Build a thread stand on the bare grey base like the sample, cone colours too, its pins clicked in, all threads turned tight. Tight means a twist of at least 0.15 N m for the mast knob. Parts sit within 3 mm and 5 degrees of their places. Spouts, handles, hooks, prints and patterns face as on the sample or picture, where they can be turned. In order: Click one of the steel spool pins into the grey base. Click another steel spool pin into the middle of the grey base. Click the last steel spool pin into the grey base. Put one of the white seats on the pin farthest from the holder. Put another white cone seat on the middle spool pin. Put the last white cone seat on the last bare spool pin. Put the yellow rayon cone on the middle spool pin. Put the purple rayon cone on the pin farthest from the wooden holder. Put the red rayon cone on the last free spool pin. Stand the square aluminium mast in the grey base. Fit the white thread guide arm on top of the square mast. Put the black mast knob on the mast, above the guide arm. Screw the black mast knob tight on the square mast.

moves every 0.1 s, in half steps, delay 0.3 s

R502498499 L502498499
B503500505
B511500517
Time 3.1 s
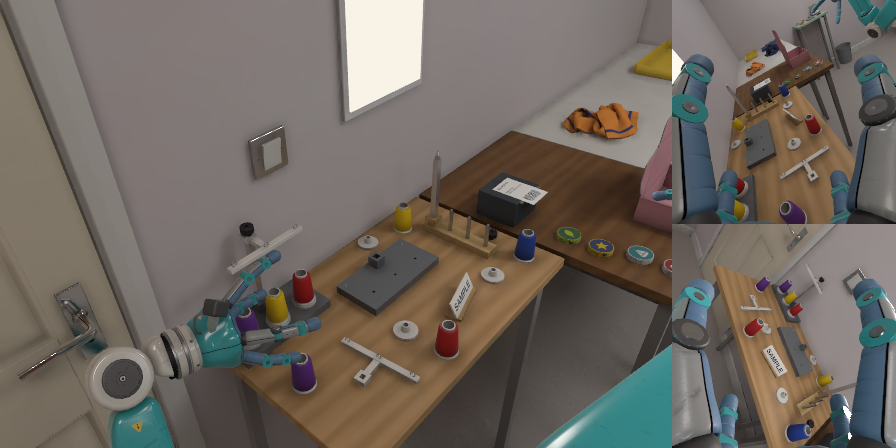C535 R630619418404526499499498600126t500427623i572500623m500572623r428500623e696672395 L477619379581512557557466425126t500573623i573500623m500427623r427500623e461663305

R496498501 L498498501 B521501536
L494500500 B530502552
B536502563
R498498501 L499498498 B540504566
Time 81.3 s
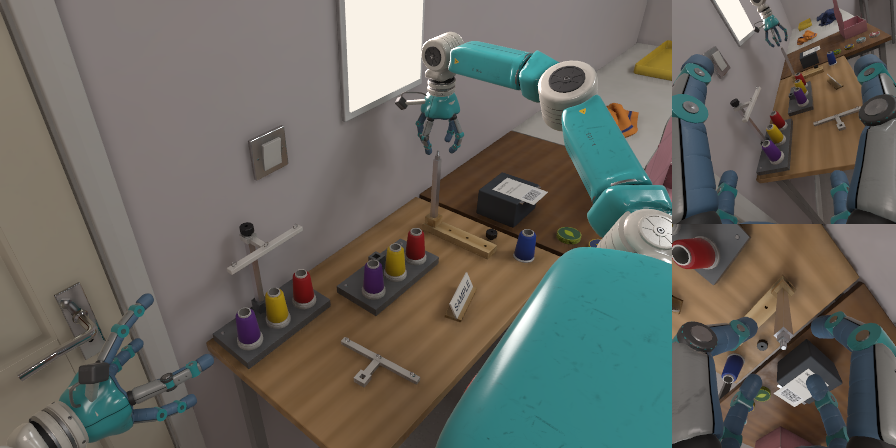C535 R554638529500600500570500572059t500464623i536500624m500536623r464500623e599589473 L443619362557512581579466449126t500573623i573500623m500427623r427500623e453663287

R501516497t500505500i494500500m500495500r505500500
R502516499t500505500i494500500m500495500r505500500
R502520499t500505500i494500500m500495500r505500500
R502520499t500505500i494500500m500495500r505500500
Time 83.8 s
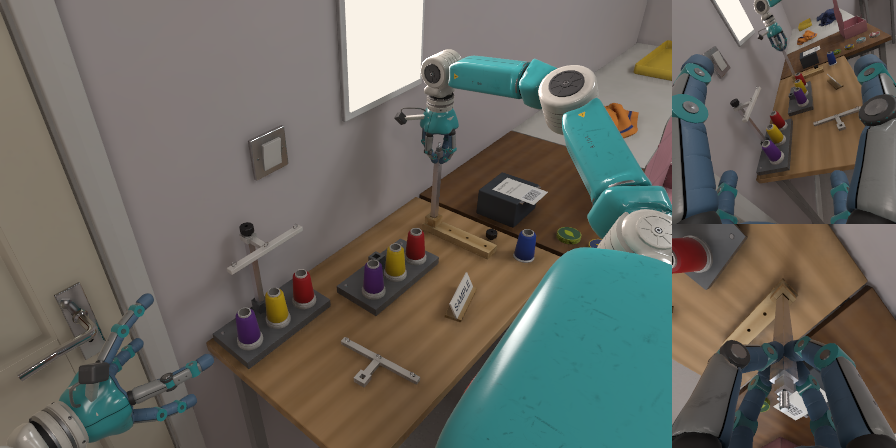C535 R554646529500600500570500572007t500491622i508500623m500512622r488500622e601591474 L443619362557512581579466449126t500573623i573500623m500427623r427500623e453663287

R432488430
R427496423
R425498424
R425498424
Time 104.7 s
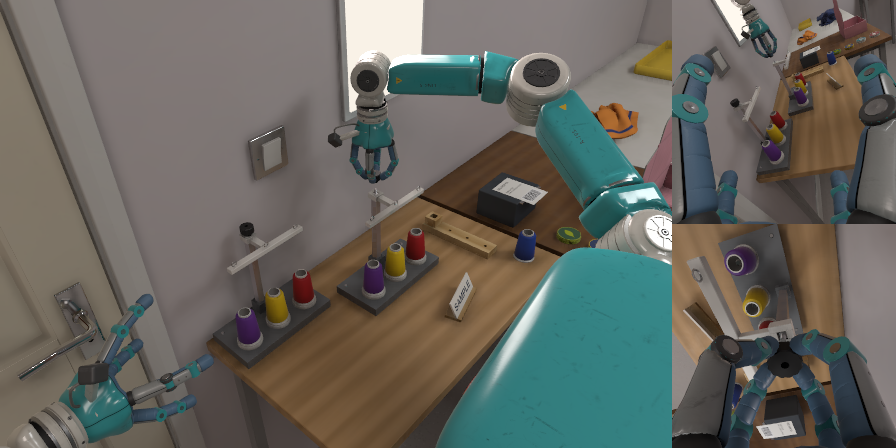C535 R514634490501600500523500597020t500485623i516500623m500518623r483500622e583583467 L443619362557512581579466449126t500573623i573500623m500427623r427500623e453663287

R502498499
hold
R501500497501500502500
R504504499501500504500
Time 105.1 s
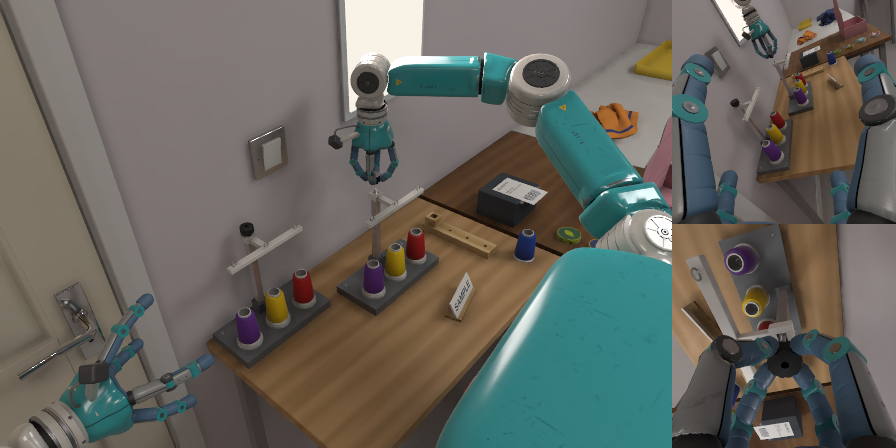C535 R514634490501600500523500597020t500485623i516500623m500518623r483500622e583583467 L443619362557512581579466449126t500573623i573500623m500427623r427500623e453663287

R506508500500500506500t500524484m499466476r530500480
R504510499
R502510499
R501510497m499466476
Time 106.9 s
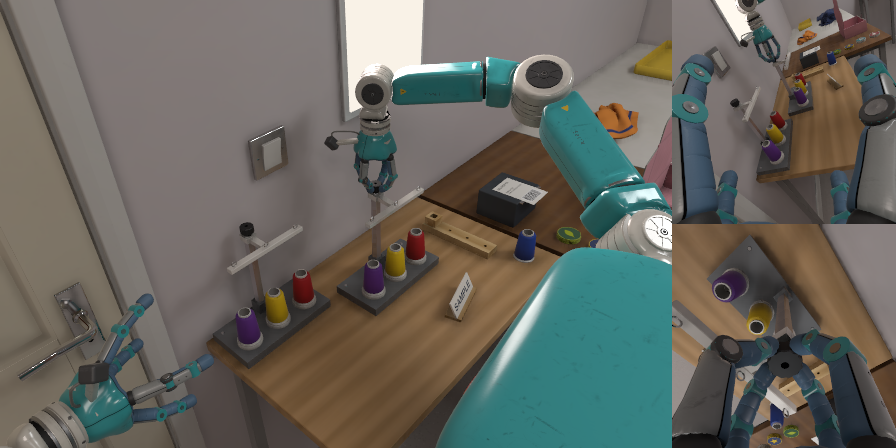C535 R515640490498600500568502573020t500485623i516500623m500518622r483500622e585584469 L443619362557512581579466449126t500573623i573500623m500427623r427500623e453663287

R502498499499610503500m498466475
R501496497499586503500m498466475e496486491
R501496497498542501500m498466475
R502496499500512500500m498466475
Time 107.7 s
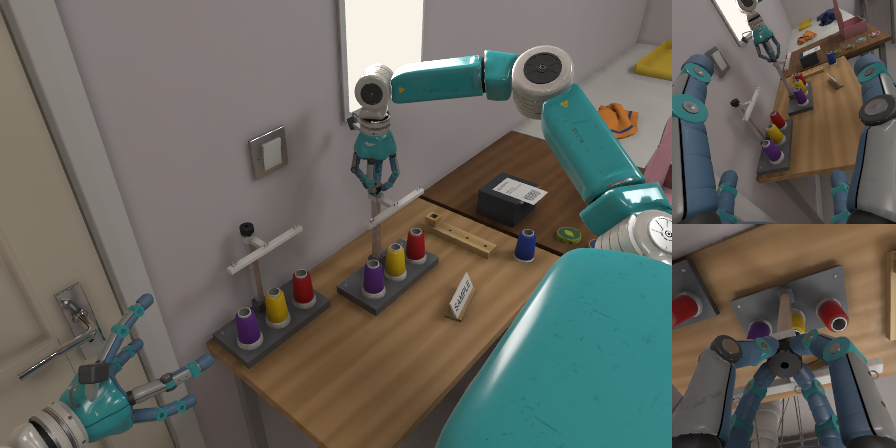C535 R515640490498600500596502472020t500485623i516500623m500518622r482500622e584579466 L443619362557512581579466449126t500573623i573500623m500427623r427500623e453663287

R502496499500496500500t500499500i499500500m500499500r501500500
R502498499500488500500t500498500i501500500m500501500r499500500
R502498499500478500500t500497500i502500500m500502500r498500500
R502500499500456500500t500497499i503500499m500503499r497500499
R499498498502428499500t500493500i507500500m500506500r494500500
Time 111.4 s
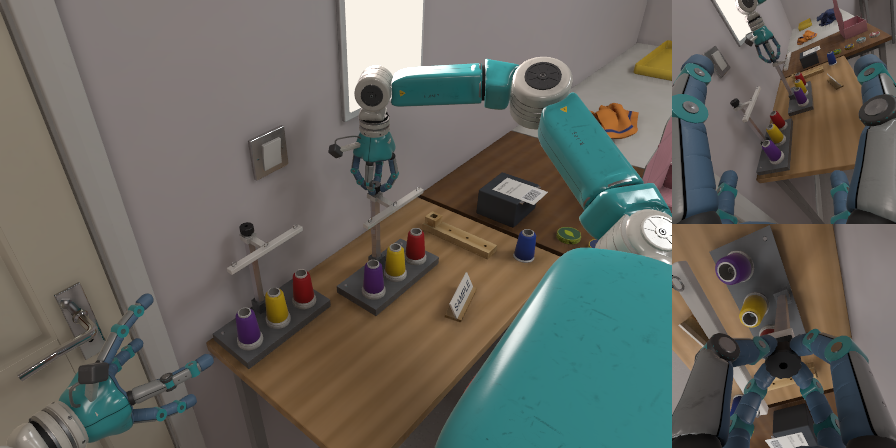C535 R515640490498600500541501591019t500483622i516500622m500516622r483500622e585585469 L443619362557512581579466449126t500573623i573500623m500427623r427500623e453663287

R502494499499608503500
R502494499499608503500e496484491
R501494497499602503500
R501494497498566501500
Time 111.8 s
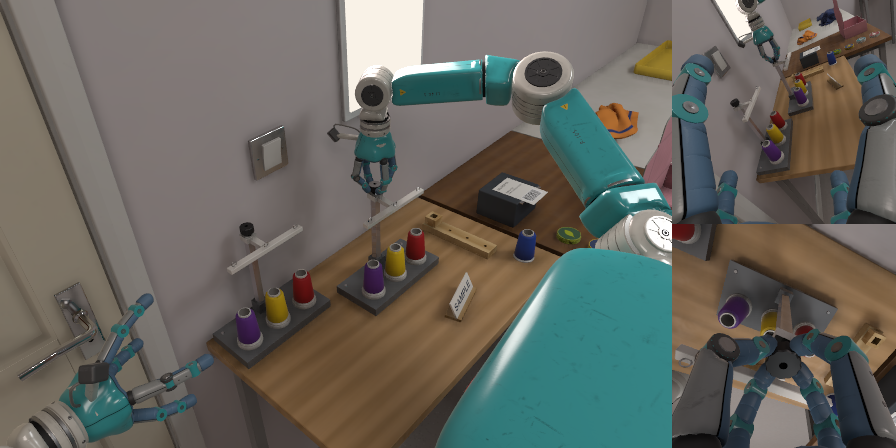C535 R515640490498600500594502533019t500484622i516500622m500516622r483500622e585582468 L443619362557512581579466449126t500573623i573500623m500427623r427500623e453663287

hold
hold
R501494497501500502500
hold
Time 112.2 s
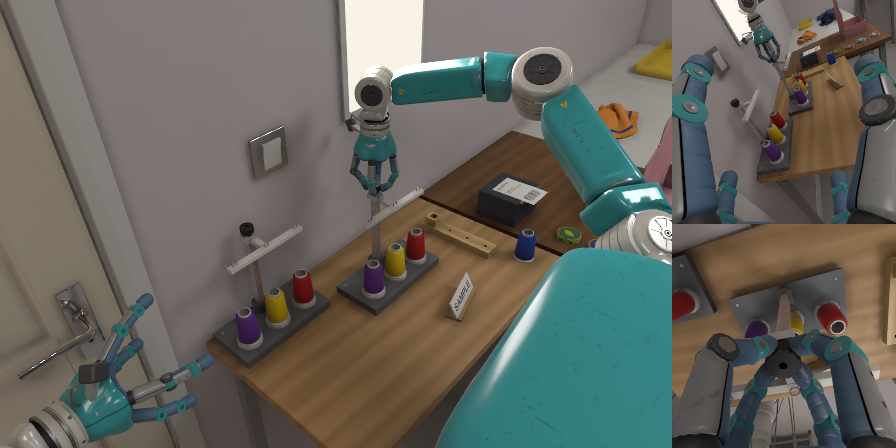C535 R515640490498600500597502475019t500484622i516500622m500516622r483500622e584580466 L443619362557512581579466449126t500573623i573500623m500427623r427500623e453663287

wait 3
R501492497
R501490497
hold
hold
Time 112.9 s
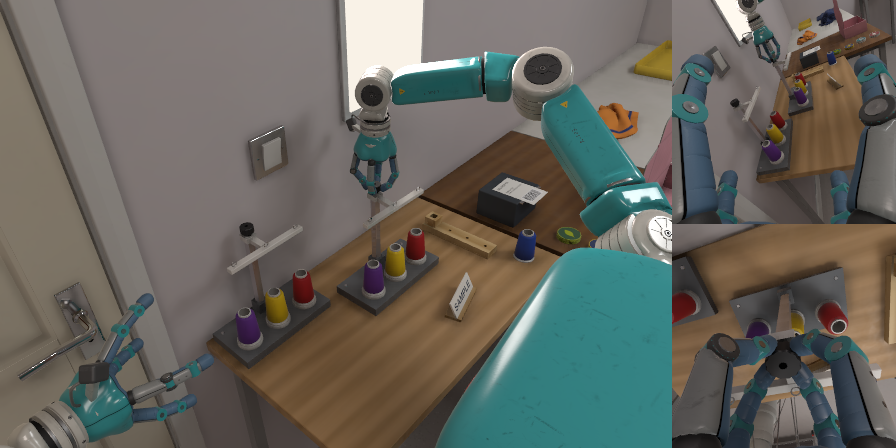C535 R515640490498600500597502475019t500483622i516500622m500516622r483500622e584580466 L443619362557512581579466449126t500573623i573500623m500427623r427500623e453663287

R501490497500498500500t500517490i476501485m500476485r524501485
R501490497500494500500t500501500i499500500m500499500r501500500
R501490497501484502500t500499500i501500500m500501500r499500500
R503492497501470502500t500498500i502500500m500502500r498500500
R504496499502442499500t500497499i503500499m500503499r497500499
R504498499501416497500t500495499i505500499m500505499r495500499
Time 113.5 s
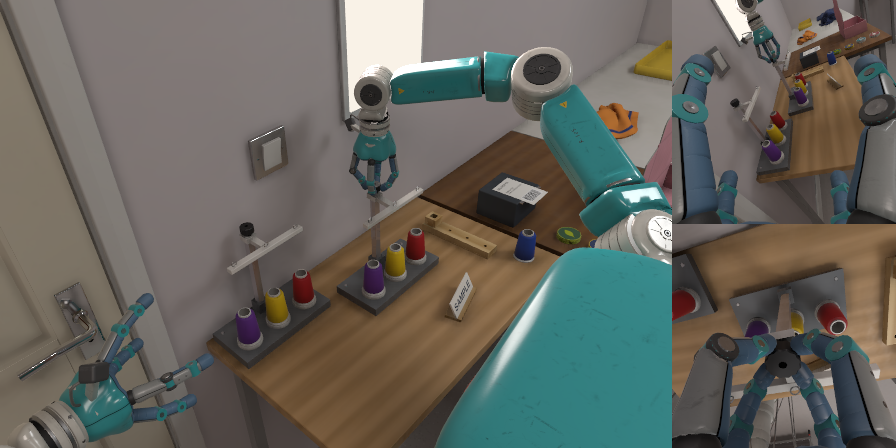C535 R515640490498600500598502478022t500482623i517500623m500518623r481500623e584580466 L443619362557512581579466449126t500573623i573500623m500427623r427500623e453663287

R502500499501404497500t500494500i507500500m500506500r495500500e500508504
R502500499502404499500t500496501i505500501
R501498497502404499500
R504498499501402497500
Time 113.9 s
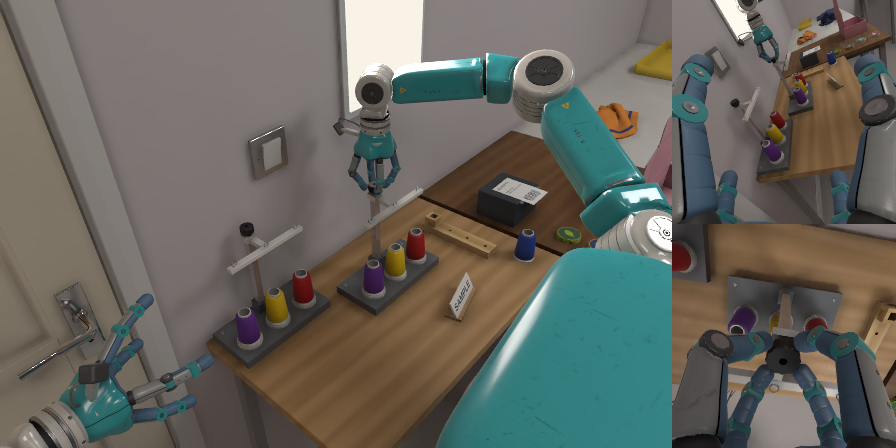C535 R515639490498600500597502526030t500478622i521500622m500521622r478500622e585581467 L443619362557512581579466449126t500573623i573500623m500427623r427500623e453663287

R502498499501402497500
R502498499502402499500
R502496499502402499500e501506504
R502496499502402499500
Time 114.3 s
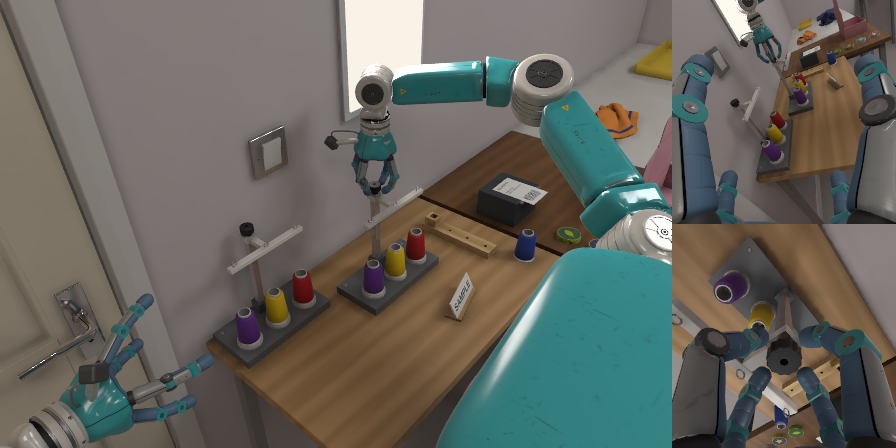C535 R515639490498600500556501583037t500475623i525500623m500525623r475500623e585584468 L443619362557512581579466449126t500573623i573500623m500427623r427500623e453663287

R501498497502404499500
R501500497502404499500
R502498499502402499500
R502496499502408499500e499504503
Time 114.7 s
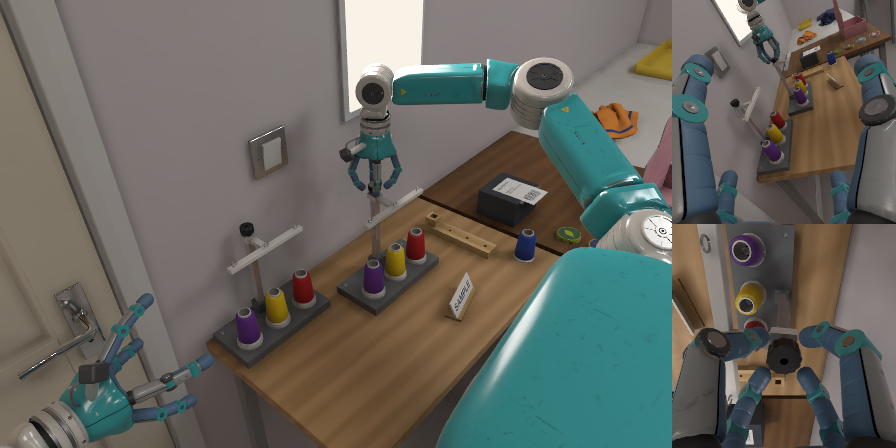C535 R515639490498600500487500599037t500475623i525500623m500525623r475500623e586586469 L443619362557512581579466449126t500573623i573500623m500427623r427500623e453663287

R502496499502442499500
hold
hold
R501496497500500500500
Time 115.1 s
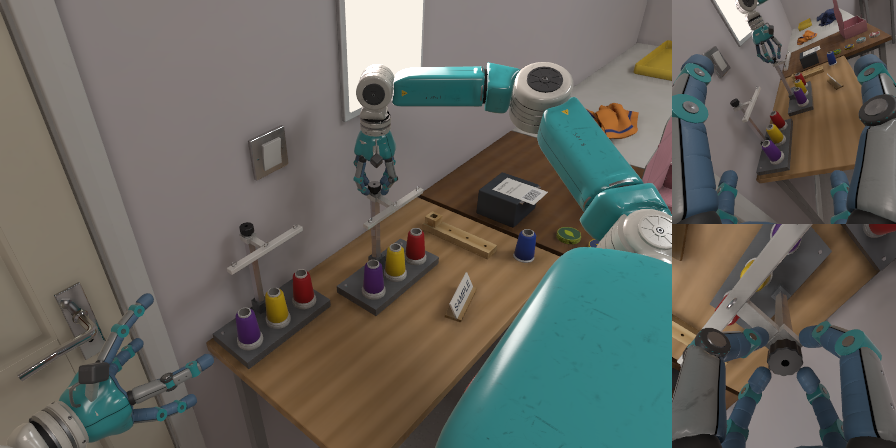C535 R515639490498600500428498569037t500475623i525500623m500525623r475500623e586588471 L443619362557512581579466449126t500573623i573500623m500427623r427500623e453663287

Rt500505500i495500500m500497501r503500501
R501496497500502500500t500506500m500496501r504500501
R502498499500504500500i494500500
R502498499500506500500t500506500i494500500m500494500r506500500
R502498499500510500500t500505500i494500500m500494500r506500500
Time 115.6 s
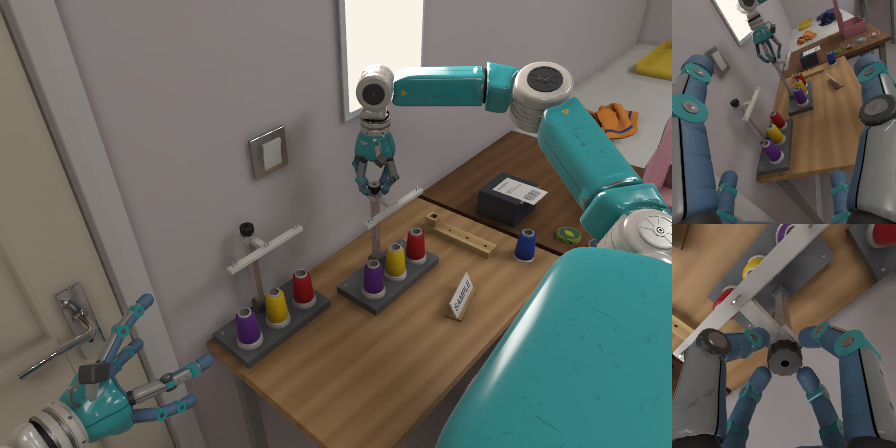C535 R515639490498600500425498567034t500477623i524500623m500524623r476500623e586588471 L443619362557512581579466449126t500573623i573500623m500427623r427500623e453663287

R502496499500524500500t500506500i494500500m500494500r506500500
R500496500500544500500t500502499i497500499m500497499r503500499
R500498500498574501500t500514492i479500488m500479488r520500488
R502498499499596503500t500526482i464500472m500464472r536500472
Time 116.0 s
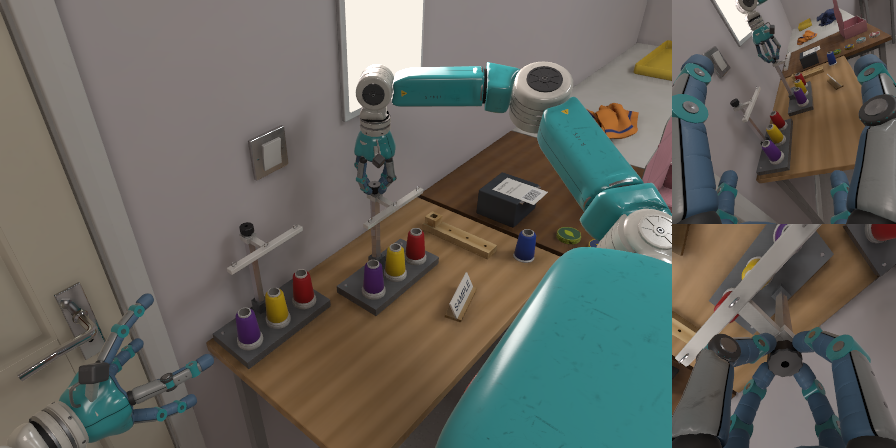C535 R515639490498600500430498572024t500482624i519500624m500520624r481500624e586588470 L443619362557512581579466449126t500573623i573500623m500427623r427500623e453663287

R502496499499606503500t500533474i457500459m500457460r543500460e502486493
R502494499499610503500t500531475r541500462
R501494497499610503500i459500461m500459462
R501494497499610503500
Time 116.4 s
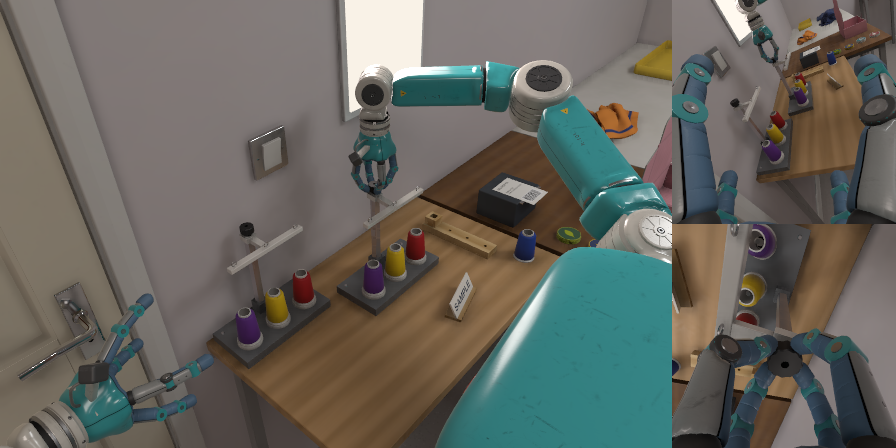C535 R515640490498600500481499598020t500484623i517500623m500518623r483500623e586587470 L443619362557512581579466449126t500573623i573500623m500427623r427500623e453663287

R504494499498610501500t500530476e499486492
R502494499496610501500
R501494497497610503500
R501494497499610503500e498484490
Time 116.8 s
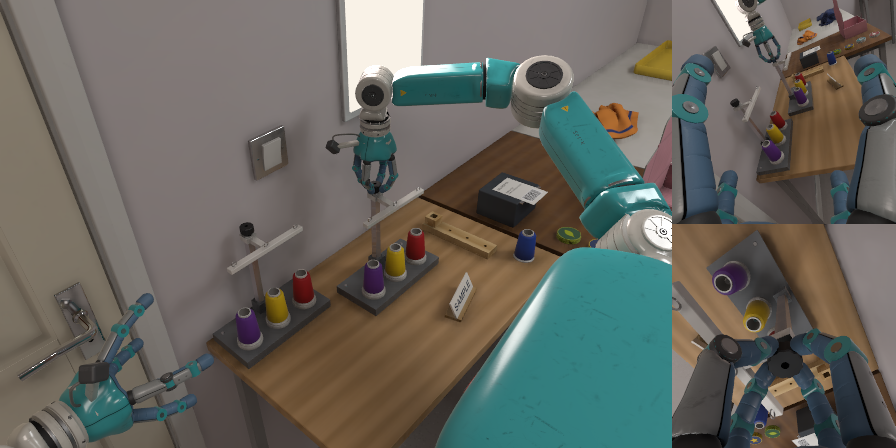C535 R515640490498600500558501581019t500485622i516500623m500518623r483500622e585584469 L443619362557512581579466449126t500573623i573500623m500427623r427500623e453663287

R502494499499610503500
R501492497499604503500
R501492497498566501500
hold
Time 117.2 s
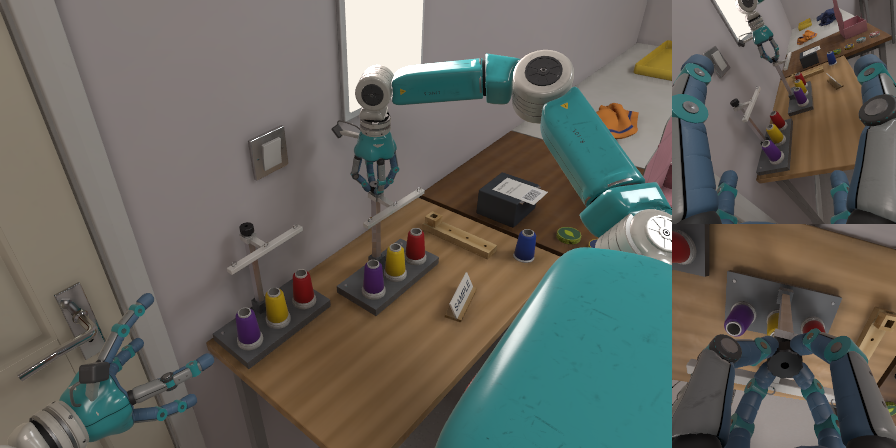C535 R515640490498600500599502514019t500485622i516500623m500517622r483500622e585582467 L443619362557512581579466449126t500573623i573500623m500427623r427500623e453663287

hold
R501494497501500502500
hold
hold
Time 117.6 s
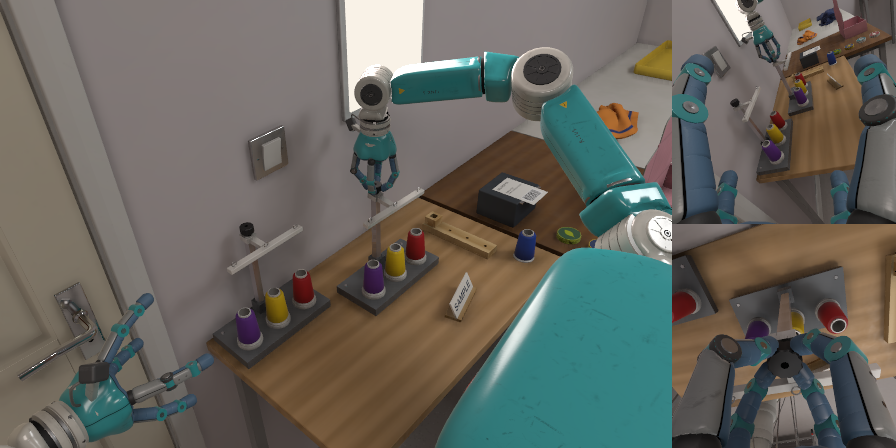C535 R515640490498600500597502475019t500485622i516500623m500517622r483500623e584580466 L443619362557512581579466449126t500573623i573500623m500427623r427500623e453663287

R502494499500498500500t500524484i466500474m500465475r534500475
R502492499500494500500t500509496i486500494m500486494r514500494
R501494497500484500500t500499500i501500500m500501500r499500500
R501494497500468500500t500498500i502500500m500502500r498500500
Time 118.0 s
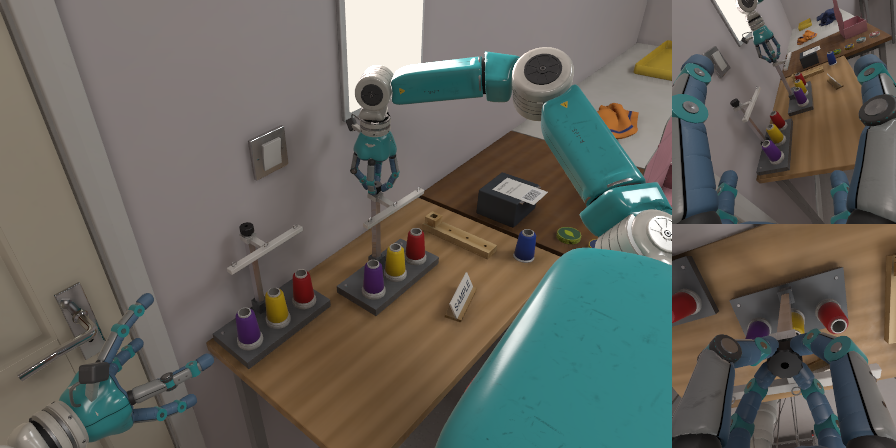C535 R515640490498600500597502475019t500485622i516500623m500517622r483500623e584580466 L443619362557512581579466449126t500573623i573500623m500427623r427500623e453663287

R504496499502442499500t500497499i503500499m500503499r497500499
R504496499502416499500t500497499i503500499m500503499r497500499e504506505
R502498499502404499500t500494500i506500500m500506500r494500500
R501498497502402499500t500494500m500504500
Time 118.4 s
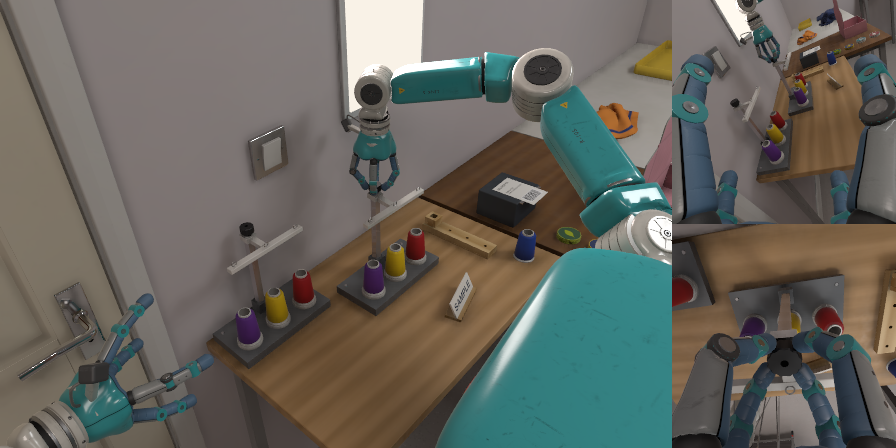C535 R515639490498600500600502493025t500482623i519500623m500520623r481500623e584581466 L443619362557512581579466449126t500573623i573500623m500427623r427500623e453663287

R502500499502404499500
R502498499501402497500t500498500m500501500r499500500
R502496499501402497500e499506503
R501498497502402499500
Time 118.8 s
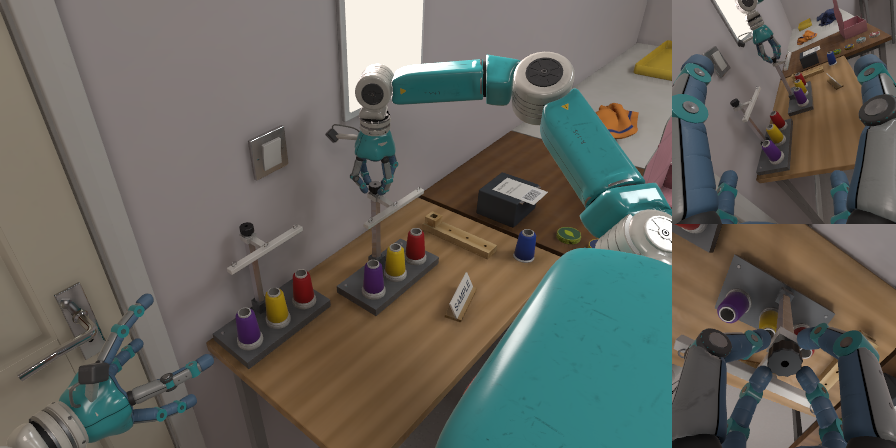C535 R515639490498600500581502559035t500476623i524500623m500524623r476500623e585583468 L443619362557512581579466449126t500573623i573500623m500427623r427500623e453663287

R501498497502402499500
R504498499502402499500
R502498499502402499500
R502496499502402499500
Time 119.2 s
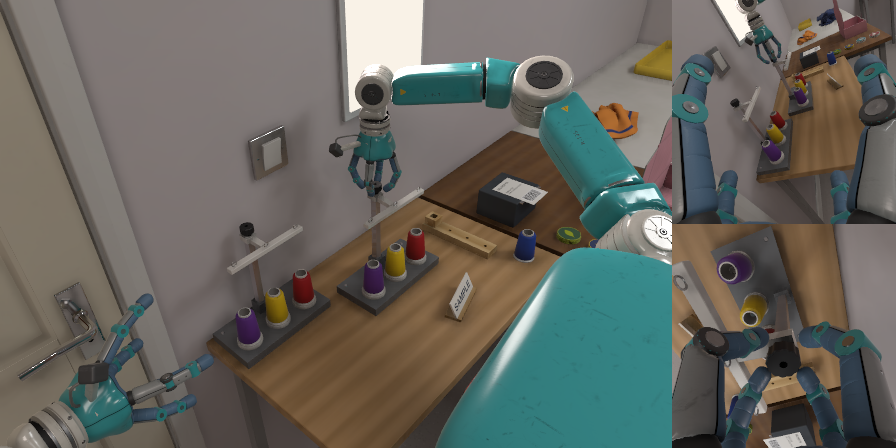C535 R515640490498600500522500598037t500475623i525500623m500525623r475500623e585585469 L443619362557512581579466449126t500573623i573500623m500427623r427500623e453663287

R502496499501402497500e499508503
R500496500502410499500
R499498498502442499500
hold
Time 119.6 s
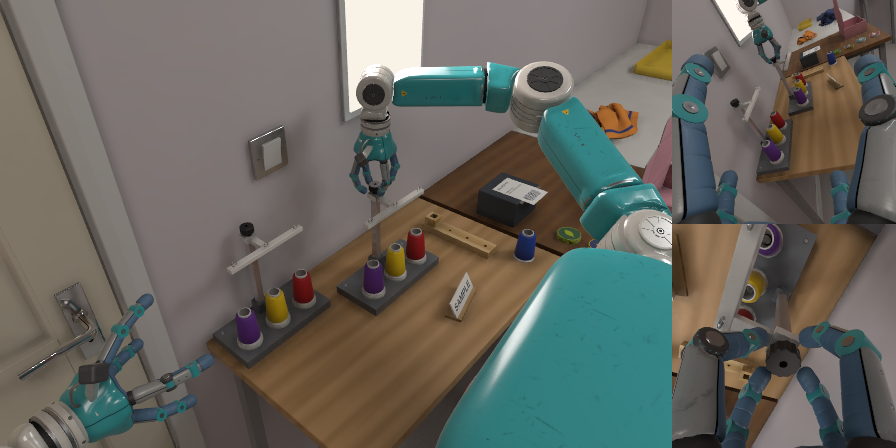C535 R515640490498600500452499588037t500475623i525500623m500525623r475500623e586588470 L443619362557512581579466449126t500573623i573500623m500427623r427500623e453663287

hold
hold
hold
hold
